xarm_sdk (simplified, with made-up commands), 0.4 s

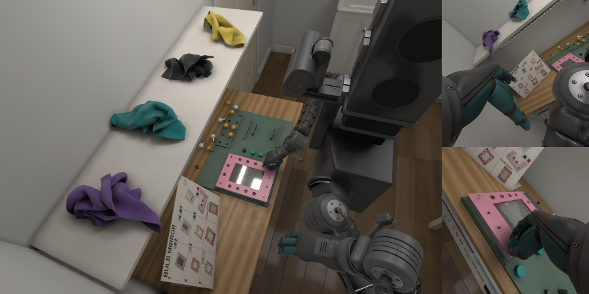R 251 -97 59, -1 1 -100, 89 46 0, 17, tips 15 30 124, 24 62 125, 6 63 125, -10 43 56. L 71 374 574, 0 0 -100, -100 0 0, 96, tips 15 12 123, 21 -106 124, 4 -106 125, -13 -107 122. Base. Camera 159 537 1250, 28 -47 -84, -93 -36 -11
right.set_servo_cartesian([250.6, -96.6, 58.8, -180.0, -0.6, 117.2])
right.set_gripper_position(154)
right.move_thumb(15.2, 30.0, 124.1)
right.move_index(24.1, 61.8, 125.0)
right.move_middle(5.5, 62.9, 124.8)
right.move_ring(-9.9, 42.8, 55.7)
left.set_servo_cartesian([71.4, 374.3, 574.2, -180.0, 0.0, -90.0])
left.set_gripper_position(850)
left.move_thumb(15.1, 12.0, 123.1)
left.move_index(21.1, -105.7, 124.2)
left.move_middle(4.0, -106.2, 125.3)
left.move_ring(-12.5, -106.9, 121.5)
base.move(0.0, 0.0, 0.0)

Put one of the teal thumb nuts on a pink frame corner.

right.set_servo_cartesian([251.0, -95.9, 57.9, -180.0, -0.1, 67.3])
right.set_gripper_position(22)
right.move_thumb(16.6, 43.2, 120.4)
right.move_index(23.0, 56.0, 123.3)
right.move_middle(5.4, 55.5, 122.1)
right.move_ring(-9.9, 42.8, 55.6)
left.set_servo_cartesian([71.5, 374.3, 574.2, -180.0, 0.0, -90.0])
